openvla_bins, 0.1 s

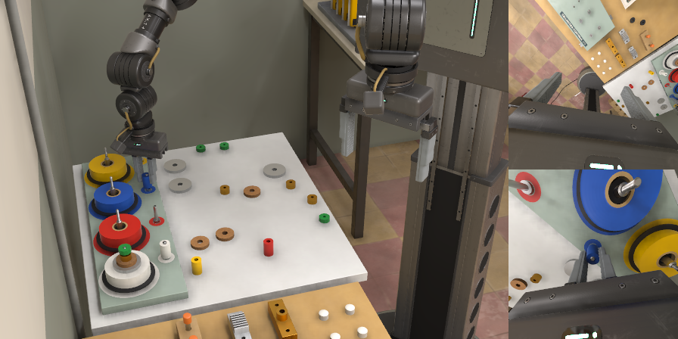R -261 18 1792, 3 84 55, -96 -13 25, 21. L 187 -16 1067, 3 84 54, -80 -31 51, 110. Base. Camera 1041, -3 -84 -54

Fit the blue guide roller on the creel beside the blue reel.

128 128 128 128 128 128 29 128 128 128 128 128 128 255 128 128 128
